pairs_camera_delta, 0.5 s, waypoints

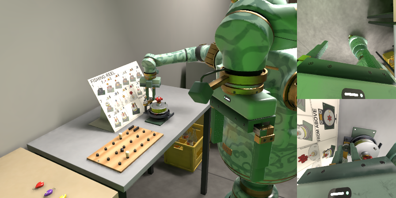R 13 -6 1506, 3 92 38, 98 5 -20, 23. L 151 94 464, 4 92 38, -29 -35 89, 110. Base. Camera 670, -4 -92 -38

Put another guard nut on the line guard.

R: position x=+0 y=+1 z=-1 rotation rx=+1.8 ry=+54.9 rz=+22.9 grip=-13 | L: position x=+0 y=+0 z=+0 | base forward=+0 left=+0 turn_left=+0.0
